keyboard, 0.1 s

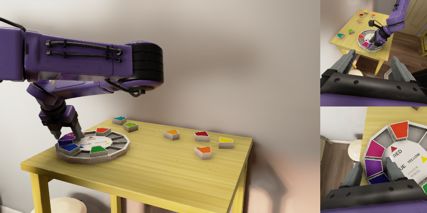R -298 338 875, 7 84 53, 99 1 -13, 62. L -503 132 890, 82 56 -12, -21 10 -97, 94. Camera 382, 0 27 96, 100 0 0

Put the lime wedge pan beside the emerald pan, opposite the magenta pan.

R> d3 r8 w3 q1
